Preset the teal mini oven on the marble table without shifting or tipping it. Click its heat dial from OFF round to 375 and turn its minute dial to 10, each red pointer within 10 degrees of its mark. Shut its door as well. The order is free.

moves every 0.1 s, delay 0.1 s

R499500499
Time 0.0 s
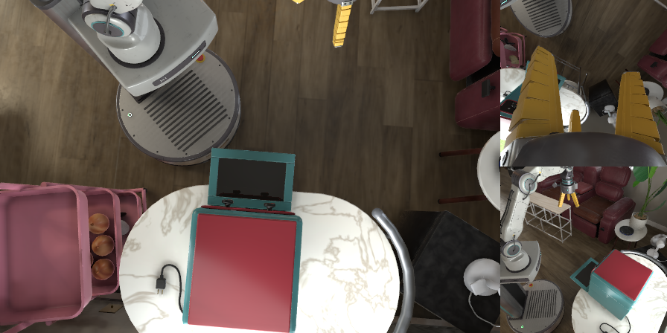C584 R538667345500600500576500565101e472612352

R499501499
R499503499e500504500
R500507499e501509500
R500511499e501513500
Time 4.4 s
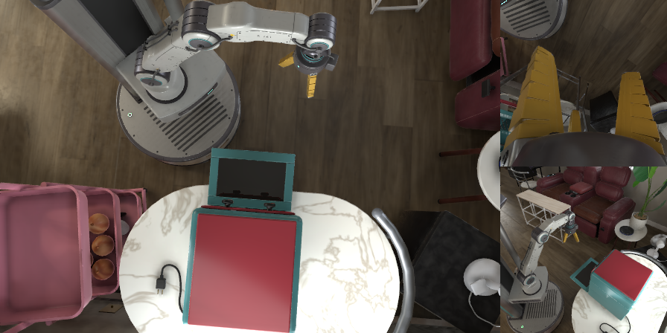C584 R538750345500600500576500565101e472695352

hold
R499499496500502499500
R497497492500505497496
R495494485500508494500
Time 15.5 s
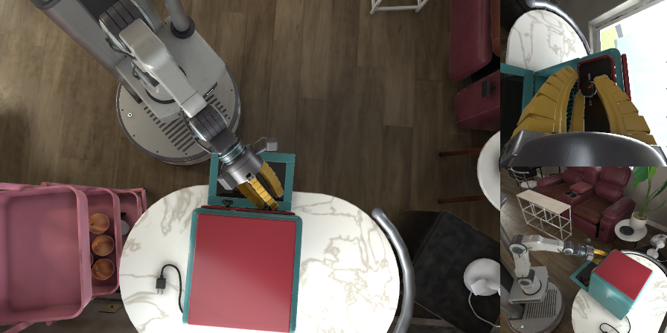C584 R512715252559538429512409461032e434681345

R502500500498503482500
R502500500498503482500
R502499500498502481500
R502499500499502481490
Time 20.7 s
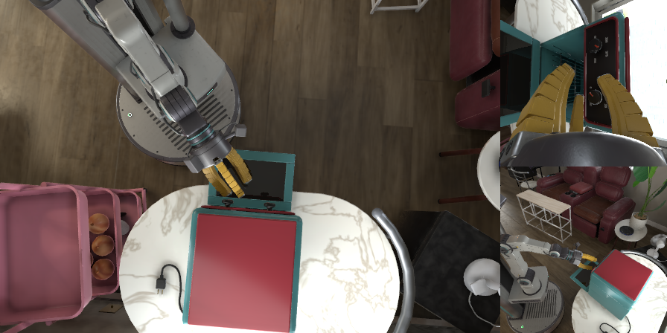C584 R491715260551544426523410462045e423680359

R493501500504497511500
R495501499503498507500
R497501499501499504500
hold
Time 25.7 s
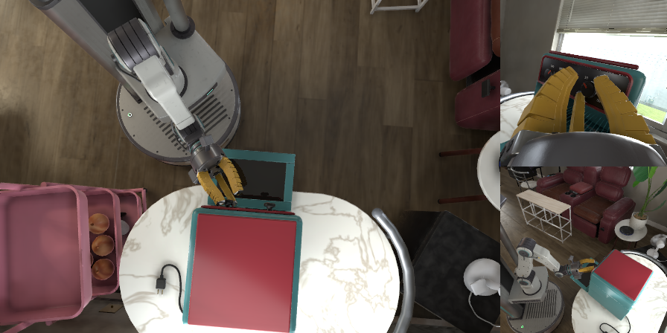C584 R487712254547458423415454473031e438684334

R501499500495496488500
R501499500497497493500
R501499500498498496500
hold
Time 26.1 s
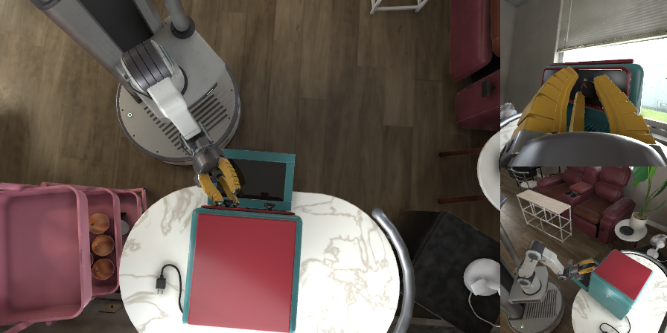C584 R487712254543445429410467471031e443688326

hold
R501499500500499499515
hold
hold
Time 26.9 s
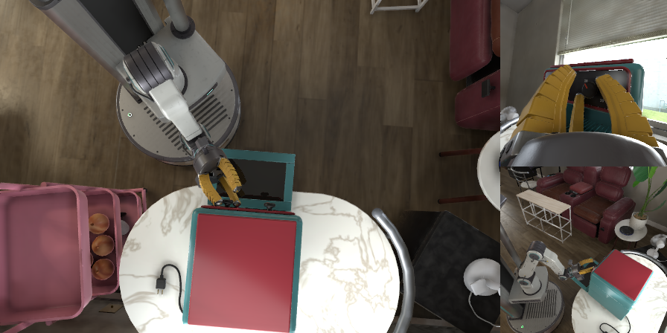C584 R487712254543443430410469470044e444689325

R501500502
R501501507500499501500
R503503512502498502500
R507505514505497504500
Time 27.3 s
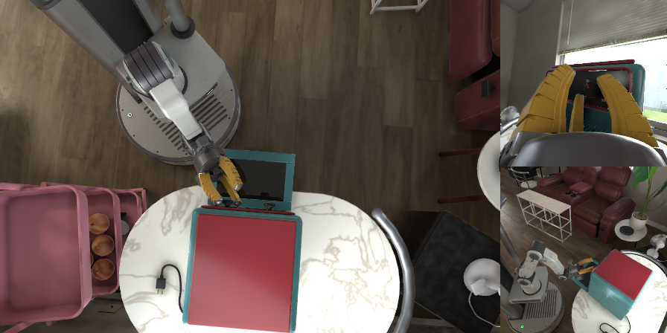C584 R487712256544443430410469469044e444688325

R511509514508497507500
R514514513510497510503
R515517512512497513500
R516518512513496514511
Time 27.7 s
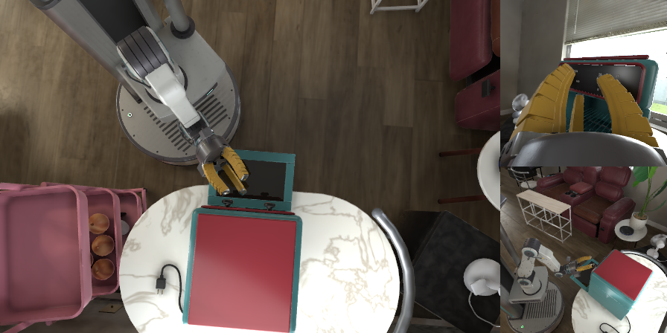C584 R492716262552456427415464462044e441685333

R516518514513496514500
R515518516513495514519
R514519519512495515500
R512520521512494515512
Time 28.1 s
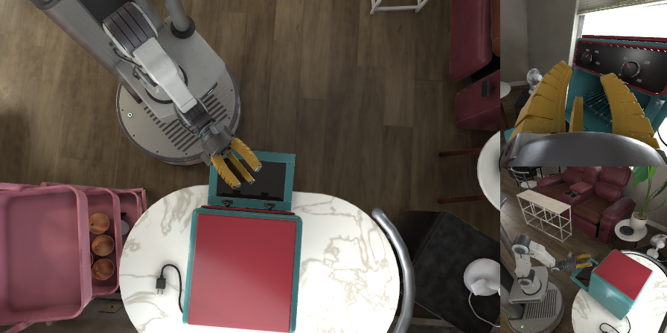C584 R498724268563483424426456449059e434681344

R511521524512494515500
R510522526511493515510
R508523528510493515500
R507524530510492516511
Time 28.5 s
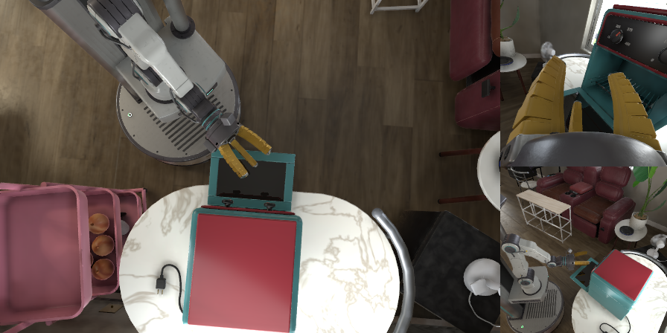C584 R503733278570510430442450435078e427680354

R507526531509492516500
R506527531508491516510
R505528530508491516500
R504530530507491516506
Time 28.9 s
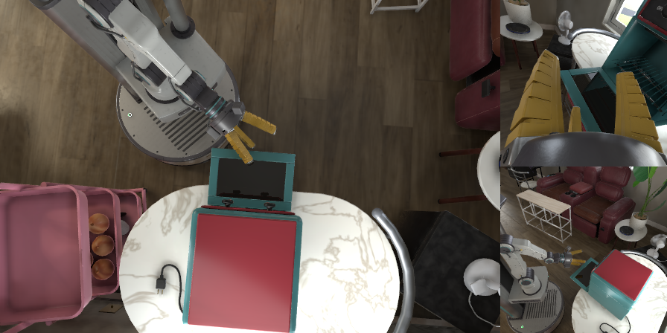C584 R505744292573536441463448423094e421680359

R503533529506490516500
R502535527506491516500
R501537524506491516500
R501538520506492516500
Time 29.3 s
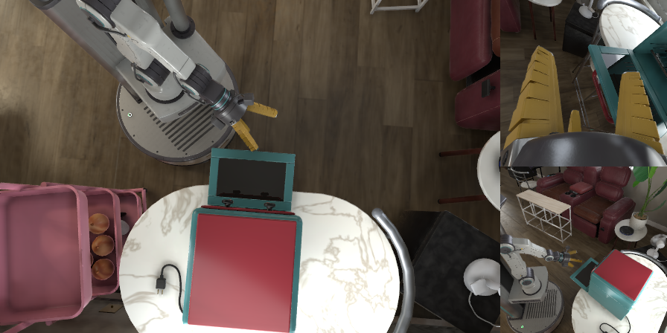C584 R506758304568558456487450415101e422680358

R500538514506493516500
R499536509505495514500
R499526505504497510500
R499516502503498506500
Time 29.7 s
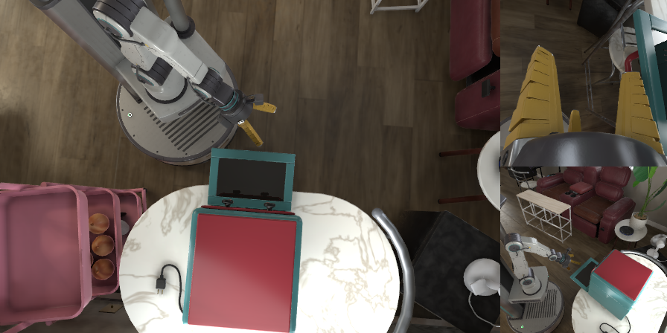C584 R506775310557576467507456410101e432680353

R499508500501499503500
hold
hold
R500500499
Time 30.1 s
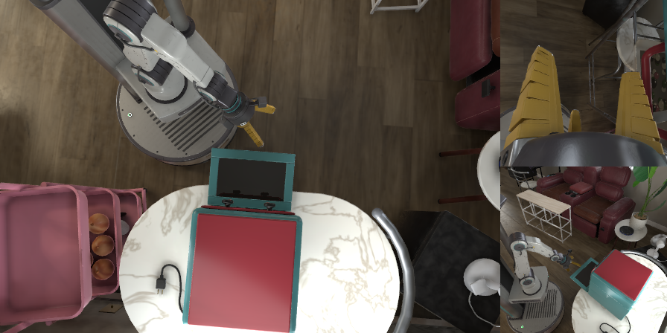C584 R506779311553580470511459410101e435681351

hold
hold
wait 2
R499500499
hold
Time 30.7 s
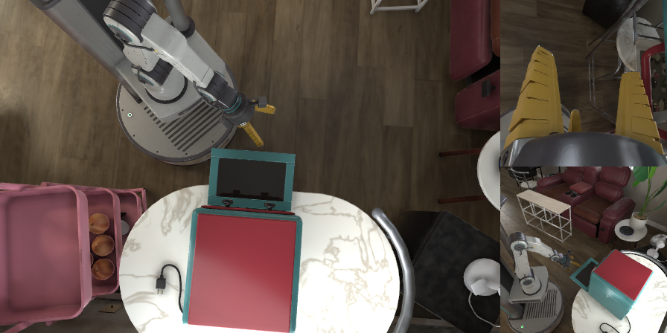C584 R506779311553580470511459410101e436681350

hold
hold
R500510498502501502500
R500520496503502503500
R500523490501502502500
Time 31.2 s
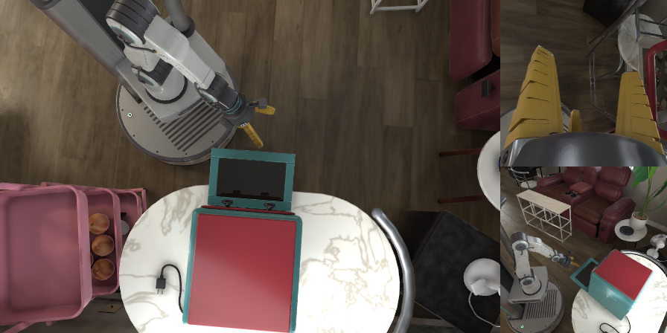C584 R505782311551581471511460409101e437681350

R498521485499502501500
R498515482496500500500
R498507481495499499500
R498497487496499500500
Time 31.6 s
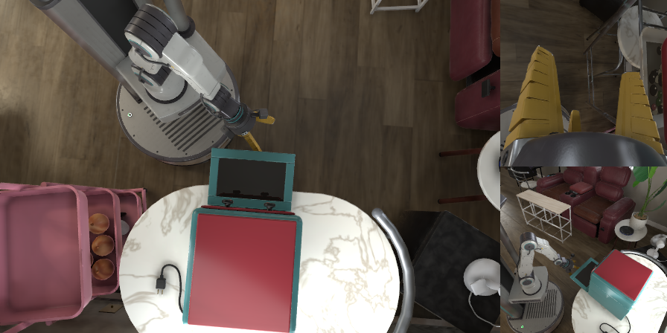C584 R505790304550581468511457410101e446684343

R498488493
R498483497
R499481500
R498476501
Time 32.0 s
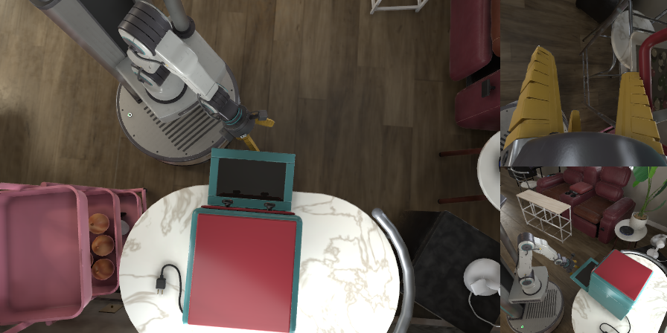C584 R505785302549580466511455411100e443683344

R498470500
R498466497
R497464494499501500500
R497463490
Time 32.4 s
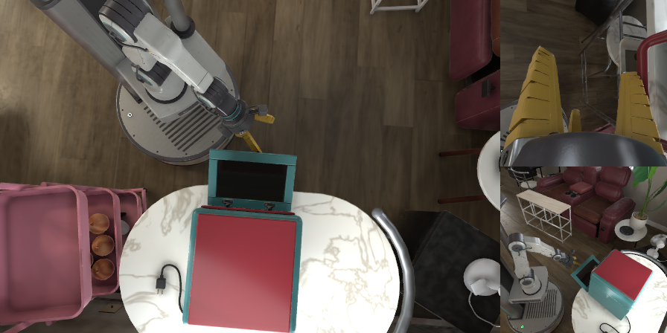C584 R504772302549580466511455411099e433681351

R496465486498501501500
R496467481498501501500
R496469478498502501500
R496472474497502501500
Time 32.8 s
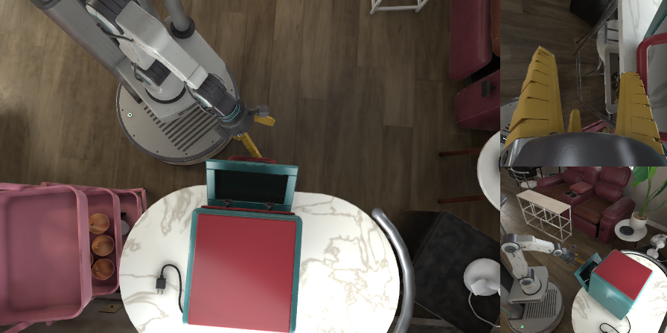C584 R503757296547580463511454412099e427680355

R496475471497502501500
R496478469497503502500
R495482468498503502500
R496487470498502502500
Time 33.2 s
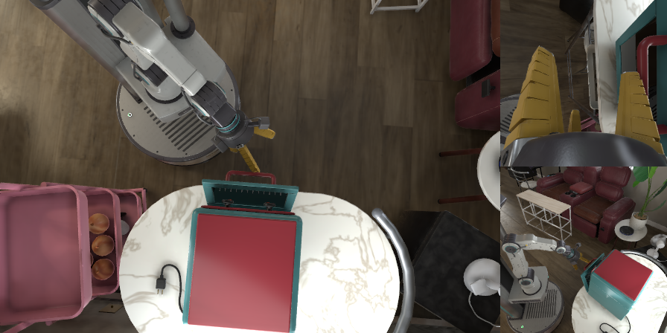C584 R502746284544580459509451414100e428680353

R496490474498502501500
R497494480498502501500
R497496485
R498498489
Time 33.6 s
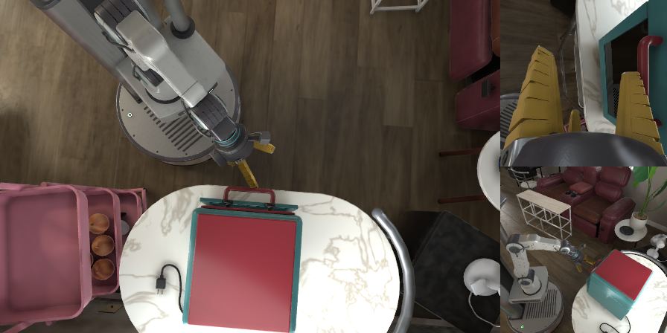C584 R501742275541580456509449414100e431680349

R498499492
hold
R499500498
hold
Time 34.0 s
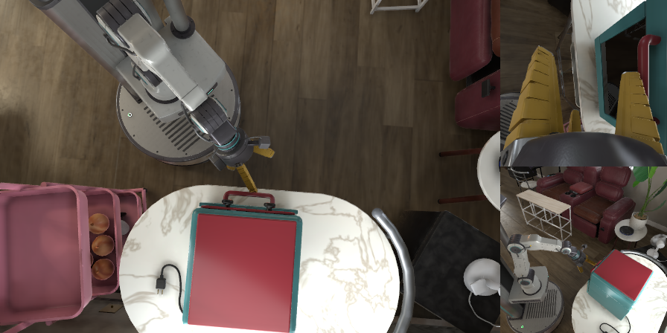C584 R501742272540580455508448415100e432681348

hold
R500500504
R501500510500498500500
R502500518500496500500
R502500523500495500500
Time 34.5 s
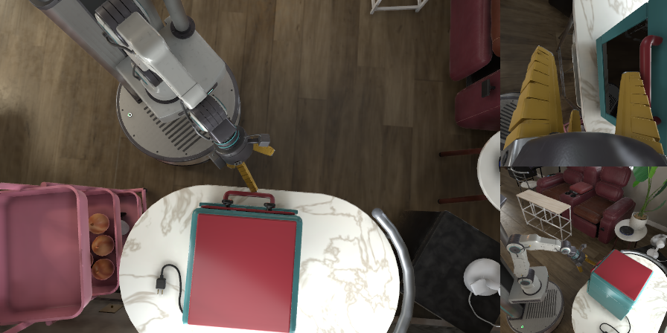C584 R501742274541580456510448415101e431680349

R502500521500496500500
R502500514501497500500
R502500507
R501500502
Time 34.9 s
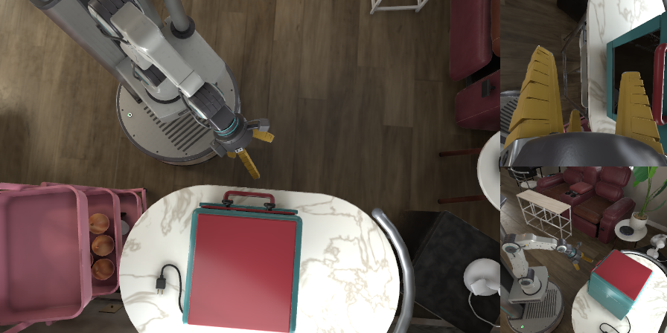C584 R501742283543580458514448416101e428680353

R500500500
hold
hold
hold
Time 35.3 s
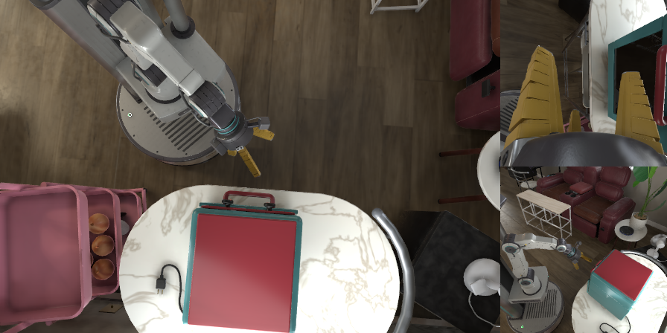C584 R502742284543580459515448416101e428680353

hold
hold
hold
hold
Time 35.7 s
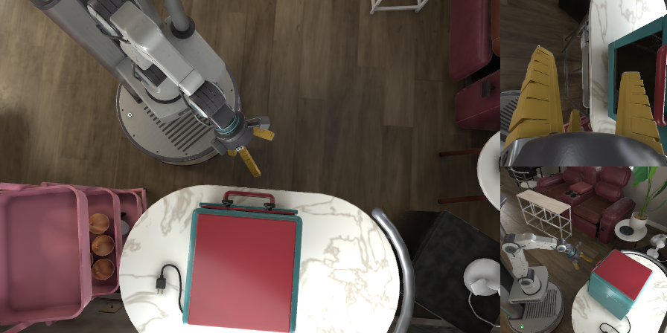C584 R502742284543580459515448416101e428680353

hold
hold
hold
hold
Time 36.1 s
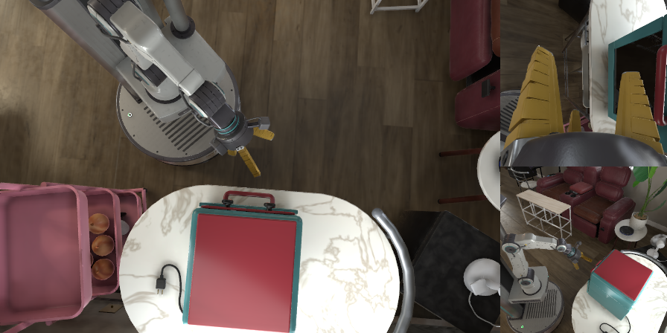C584 R502742284543580459515448416101e428680353

hold
hold
hold
hold
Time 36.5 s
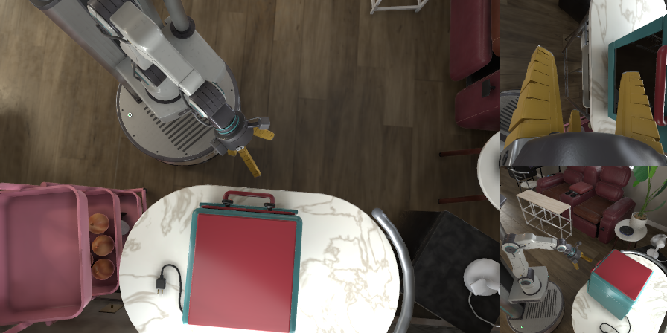C584 R502742284543580459515448416101e428680353

done
